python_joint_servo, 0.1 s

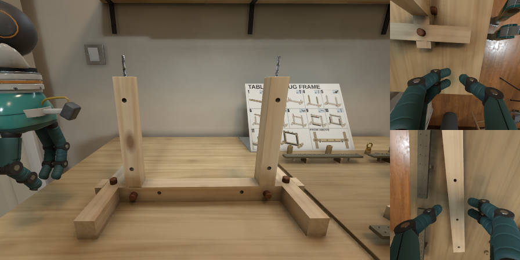R joints 52 65 -22 58 66 -96 -19, 509 -551 73, 0 -1 -100, 97 24 0, 48, tips 0 -33 145, 12 32 147, -12 32 146. L joints 88 72 -80 102 93 -78 49, 475 274 108, 0 0 -100, -100 -1 0, 15, tips 0 16 146, 12 -16 147, -12 -15 146. Torso joints 470. Base. Head 0 15. Camera 201 0 268, 96 0 -27, 0 -100 0
right.servo_j([0.910, 1.133, -0.386, 1.016, 1.161, -1.676, -0.338])
right.gripper.move(0.048)
right.move_thumb(0.000, -0.033, 0.145)
right.move_index(0.012, 0.032, 0.147)
right.move_middle(-0.012, 0.032, 0.146)
left.servo_j([1.528, 1.250, -1.397, 1.774, 1.625, -1.356, 0.859])
left.gripper.move(0.015)
left.move_thumb(0.000, 0.016, 0.146)
left.move_index(0.012, -0.016, 0.147)
left.move_middle(-0.012, -0.015, 0.146)
torso.move(0.470)
base.move(0.000, 0.000, 0.000)
head.move(0.000, 0.269)

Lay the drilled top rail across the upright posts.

right.servo_j([0.901, 1.109, -0.389, 0.982, 1.153, -1.636, -0.366])
right.move_middle(-0.012, 0.032, 0.147)
left.servo_j([1.528, 1.250, -1.398, 1.774, 1.624, -1.356, 0.858])
left.move_index(0.012, -0.015, 0.147)
head.move(-0.002, 0.269)
